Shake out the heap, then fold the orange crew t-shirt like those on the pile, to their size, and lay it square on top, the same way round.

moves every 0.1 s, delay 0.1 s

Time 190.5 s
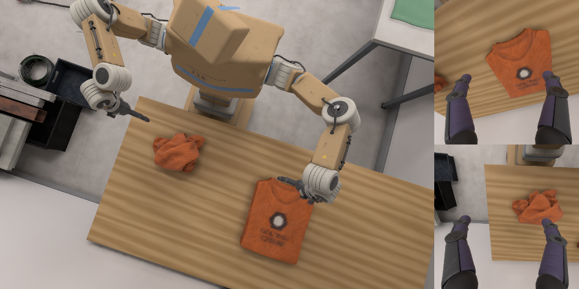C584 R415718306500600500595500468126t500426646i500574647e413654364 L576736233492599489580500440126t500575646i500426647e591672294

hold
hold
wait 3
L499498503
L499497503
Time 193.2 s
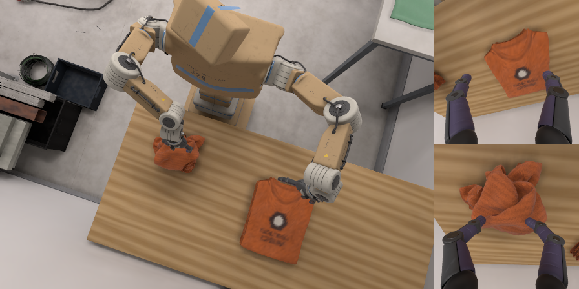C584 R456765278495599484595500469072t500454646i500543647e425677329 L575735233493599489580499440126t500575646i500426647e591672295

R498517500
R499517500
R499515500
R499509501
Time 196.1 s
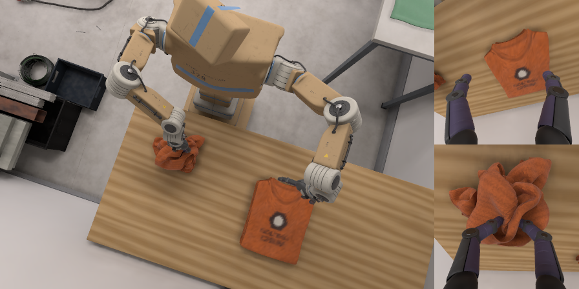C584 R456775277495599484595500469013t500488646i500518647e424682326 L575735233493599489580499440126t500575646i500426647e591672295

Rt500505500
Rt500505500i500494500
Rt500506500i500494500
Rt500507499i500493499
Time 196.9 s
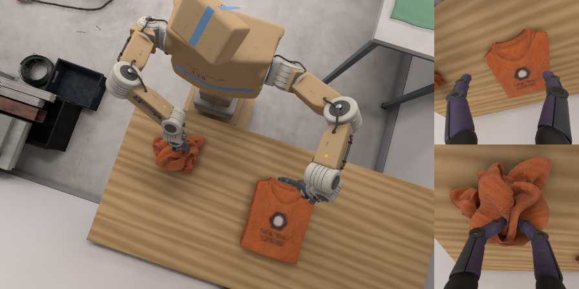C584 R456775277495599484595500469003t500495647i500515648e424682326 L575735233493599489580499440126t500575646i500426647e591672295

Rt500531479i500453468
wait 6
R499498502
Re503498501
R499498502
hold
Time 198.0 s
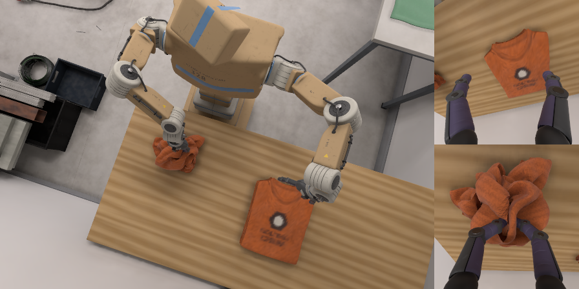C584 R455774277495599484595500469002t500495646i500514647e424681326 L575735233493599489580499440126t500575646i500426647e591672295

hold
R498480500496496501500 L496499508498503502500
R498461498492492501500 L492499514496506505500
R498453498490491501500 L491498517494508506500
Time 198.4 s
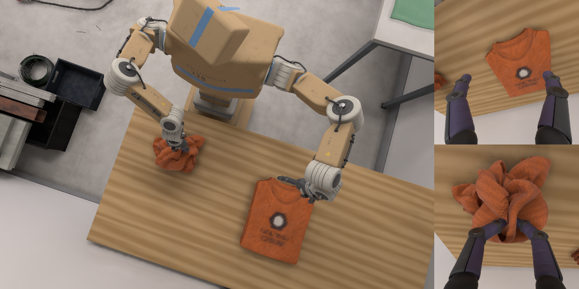C584 R455766277495597478597499475002t500495646i500514647e423677330 L574735236489598486578500437126t500575646i500426647e597673297

R498453497490491502500 L490498517494508506500
R497454496491491502500e497477521 L489499516494508506500
R497453495491491501500e497478522 L490499515495508507500
R498453496491491501500e495481522 L491499515495508507500
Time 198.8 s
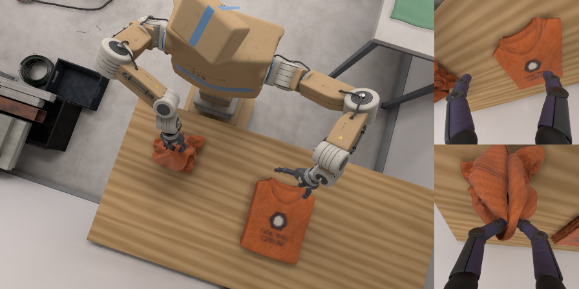C584 R454747274497593464599499488002t500495646i500514647e420666340 L570735242479595479570500428126t500575646i500426647e610677303

R498453497491491501500e495484522 L490499516495508506500
R498454497490491502500 L490498516495508506500
R497453496490491501500 L491498516495507507500e519521506
R497452496488494500500 L492498513496507507500e517521504
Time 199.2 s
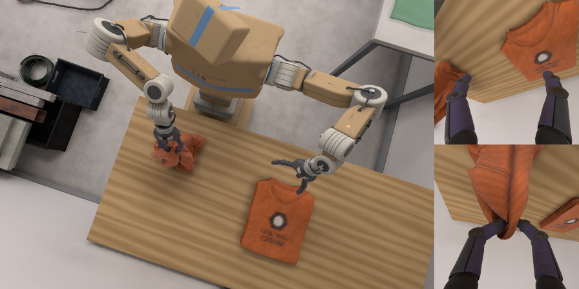C584 R454727272501587451600500502002t500495646i500514647e417660349 L565735248467591475561500421126t500575646i500426647e619685308

R497449496485496499500 L494497510497508507500e513519502
R497448497484497498500 L495497508497508507500e511519501
R497447497484497498500 L494497509497508508500e510519502
R497449497485498498500e489499512 L494496509497508508500e509518502
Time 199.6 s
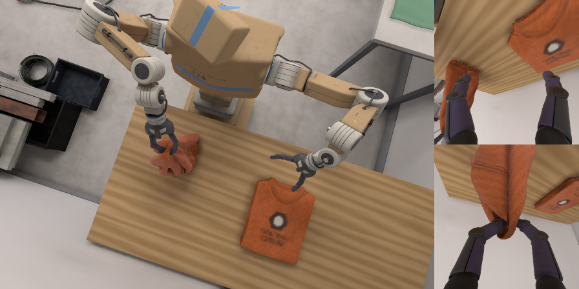C584 R453705269506574433600499507002t500495646i500514647e413655360 L563734251455586475552502414126t500575646i500426647e624693309

R497448497484498498500e486502505 L495496509497508507500e508518501
R496448496484498498500e486503502 L495496508497508507500
R496448496484498498500e490502503 L494497508497508508500
R497449496484498498500 L494497509497507508500
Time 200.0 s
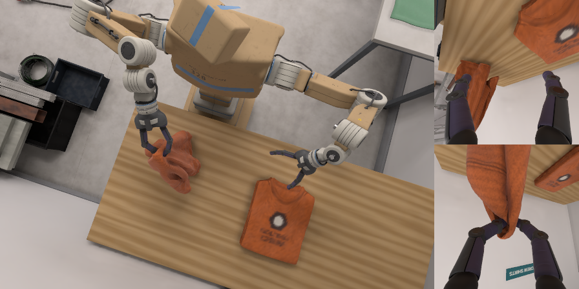C584 R452683267510558419599498511002t500495646i500514647e408656362 L560733254443579477541503409126t500575646i500426647e628701310

R497448496483498498500 L495496509497507507500
R497448496483498498500 L495496509497508507500
R497448496484497498500 L494496508497508507500
R497449496484497498500 L494497508498508507500
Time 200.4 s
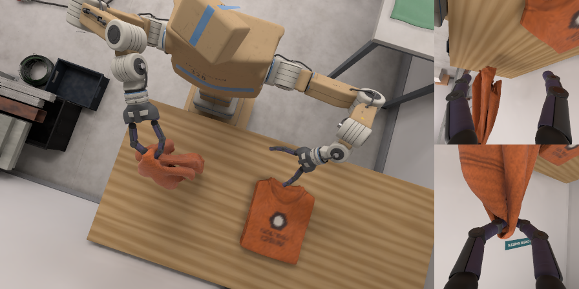C584 R451661264515537408599498515002t500496646i500514647e406655365 L558732258433572481530502405126t500575646i500426647e630707312

R497450496484498498500 L494497508498508508500
R497449496483498498500 L495497508497508508500
R497448496483498498500 L495496509497507508500
R497449496484498498500 L494496509497507507500
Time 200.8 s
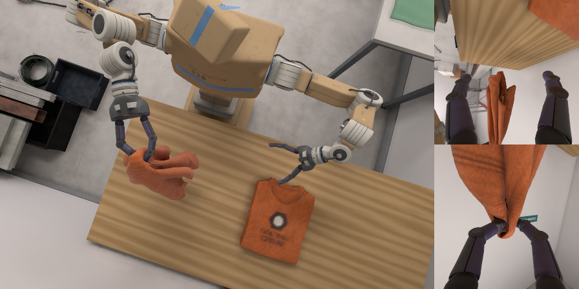C584 R450639261518515403598499518002t500496646i500514647e406655366 L556731261423563486519502402126t500575646i500426647e632712314

R497452497485498498500 L494497508497507507500
R498470499490498499500 L496498505498505504500
R498488501495499499500
L499498502
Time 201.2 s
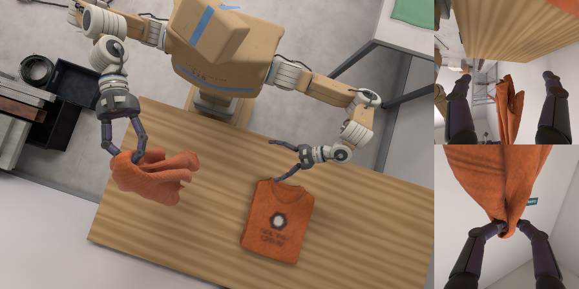C584 R450625260521501402598500521002t500496646i500514647e406655365 L554730262419558490512500401126t500575646i500426647e633714315

R499499502
hold
hold
R500499502
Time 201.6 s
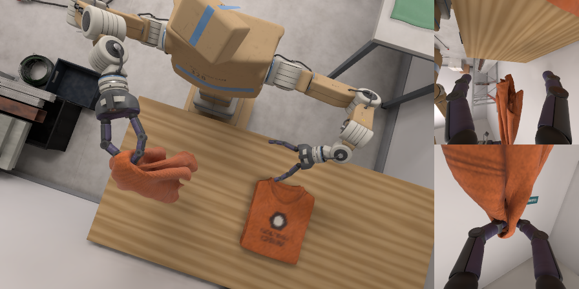C584 R450625260521500402598500521002t500496646i500514647e406656365 L554730263419558490512500401126t500575646i500426647e633714315

hold
hold
hold
hold
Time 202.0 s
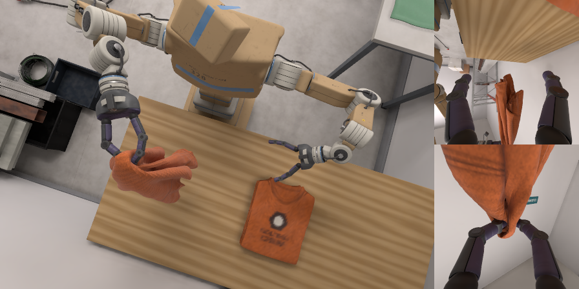C584 R450626260521500402598500521002t500496646i500514647e406656365 L554730263419558490512500401126t500575646i500426647e633714315

hold
hold
hold
hold
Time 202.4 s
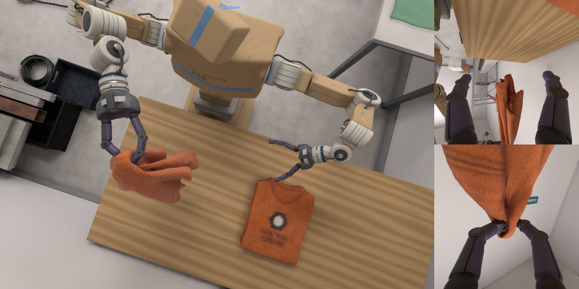C584 R450626260521500402598500521002t500496646i500514647e406656365 L554730263419558490512500401126t500575646i500426647e633714315

hold
hold
hold
hold
hold
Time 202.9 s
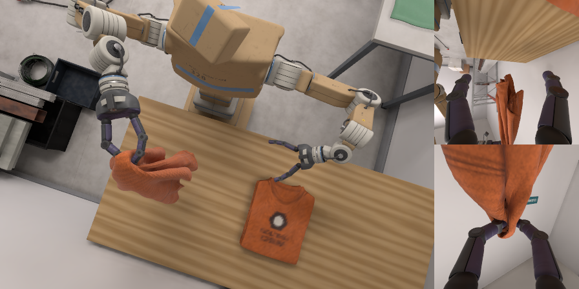C584 R450626260521500402598500521002t500496646i500514647e406656365 L554730263419558490512500401126t500575646i500426647e633714315

hold
hold
hold
hold
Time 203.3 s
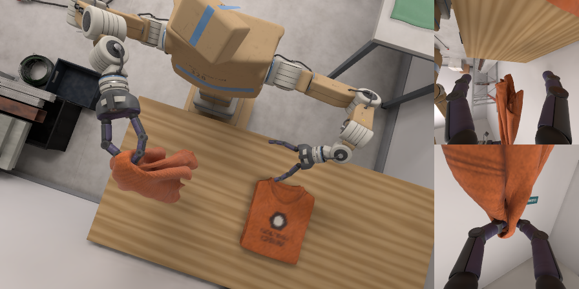C584 R450626260521500402598500521002t500496646i500514647e406656365 L554730263419558490512500401126t500575646i500426647e633714315

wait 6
L497500502500500501500t500499500i500501500
L481507502499497506500t500488500i500512500
L464515503497495512500
L455518505496494515500t500489500i500511500
L455518505496494516500t500493500i500511500
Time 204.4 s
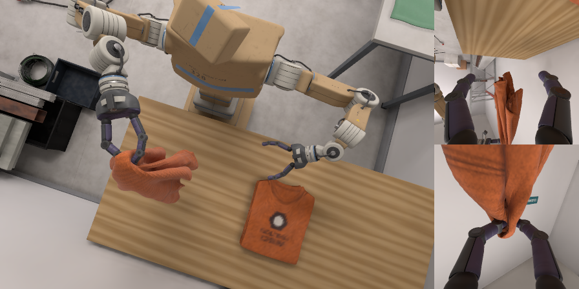C584 R450626260521500402598500521002t500496646i500514647e406656365 L544735263414548485516499401109t500563646i500437647e634722318

L455518506496494517500t500494500i500511500e503506504
L453518506496494517500t500495500i500504500e499495496
L455517505496493516500t500494500i500504500
Re500501498 L455518505496493516500t500502500i500505500e484491465
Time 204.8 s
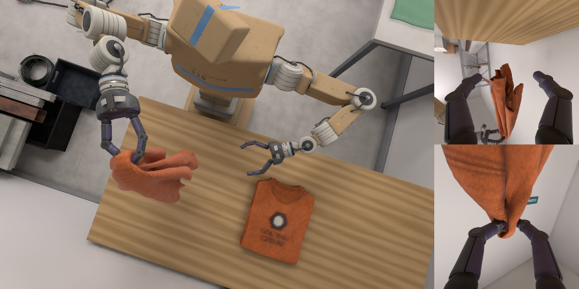C584 R450626260521500402598500521002t500496646i500514647e406655364 L524743264407527476524498403092t500556646i500447647e633721315

L455519505496493517500t500491501i500522499e473502451
L453519505496493517500t500498500i500501500e462518442
L458511500497493513500t500492500i500506500e458526449
R500498503 L459504496497494510500t500501499i500490500
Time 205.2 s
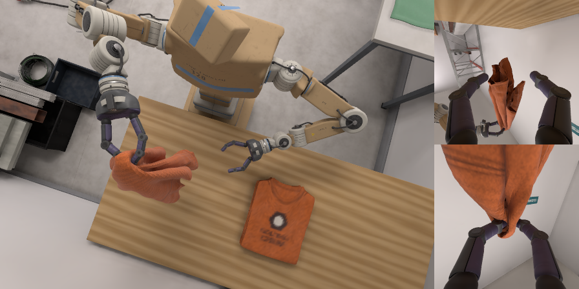C584 R450626259521500402598500521002t500496646i500514647e407656364 L505750265406505467533500406076t500550647i500457647e619725294

L459500493497495508500
L458498493497495507500
L458498493497495507500
L459499493497495507500
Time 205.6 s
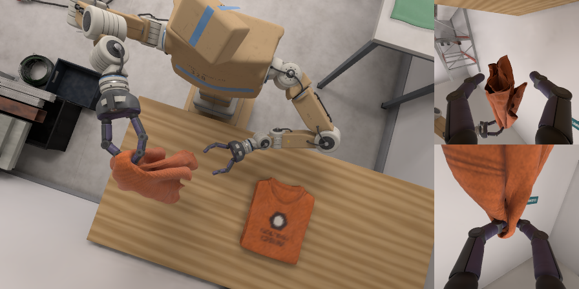C584 R450626260521500402598500521002t500496646i500514647e407656364 L487750261408493461539500408084t500551646i500450647e600736281

L460499493497495506500
L462498494497495506500e453521490
L475498497498497504500
hold
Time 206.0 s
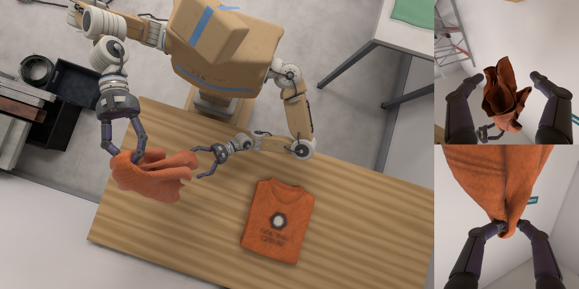C584 R450626260521500402598500521002t500496646i500514647e407656364 L471750258412483456545500410084t500551646i500450647e583744277

hold
hold
hold
hold
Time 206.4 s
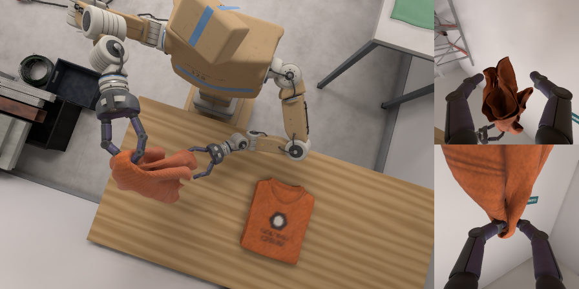C584 R450626260521500402598500521002t500496646i500514647e407656364 L471750258412483455545500411084t500551646i500450647e582744277

L500500501
L500500500
hold
hold
hold
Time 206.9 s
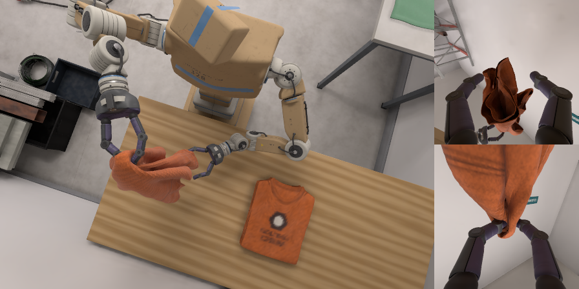C584 R450626260521500402598500521002t500496646i500514647e407656364 L471750258412483455545500411084t500551646i500450647e582745277

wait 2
L492495497t500488500i500509500
L484492493t500487500i500511500
L480492492i500511500
L480492492t500497499i500509499
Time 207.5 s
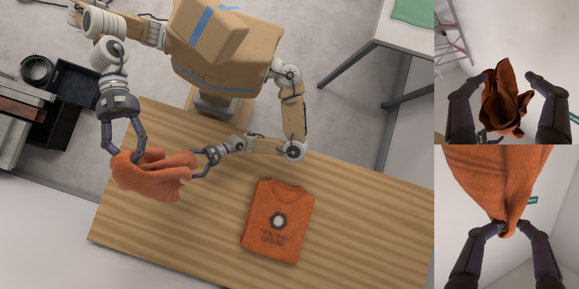C584 R450626260521500402598500521002t500496646i500514647e407656364 L465748255412482456545500411063t500539646i500459647e578743276

L480491492t500499500i500503500
L480491492t500491499i500513498
L480491491t500500501i500499500
L480491491t500502500
